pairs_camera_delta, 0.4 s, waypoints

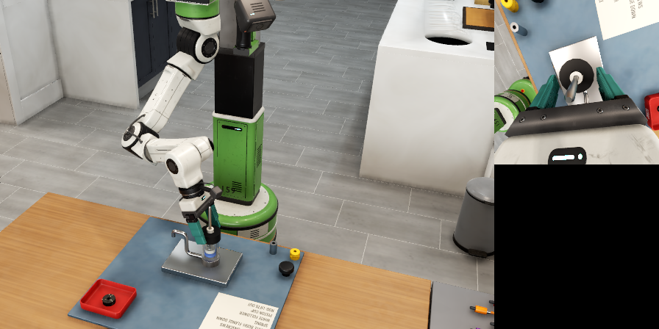R -110 188 1540, 28 89 35, -43 45 -78, 72. Base. Camera 1078, 2 -86 -51

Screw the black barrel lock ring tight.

position x=-1 y=+2 z=-3 rotation rx=+0.6 ry=-18.6 rz=-10.9 | base forward=+0 left=+0 turn_left=+0.0
